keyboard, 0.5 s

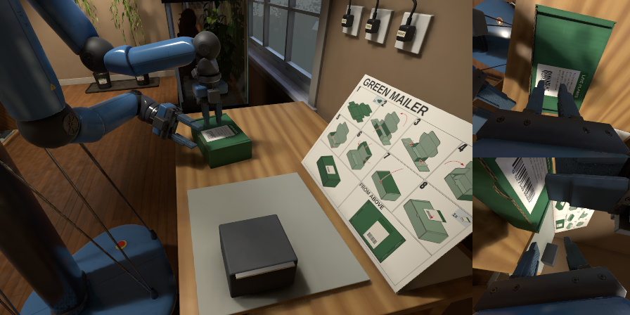R -131 367 657, 85 29 -44, 39 -91 15, 50. L -85 368 752, 0 100 0, 93 0 37, 28. Base. Camera 1239, -2 56 83, 100 3 0

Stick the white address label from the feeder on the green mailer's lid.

L> a6 r53 w29 z42
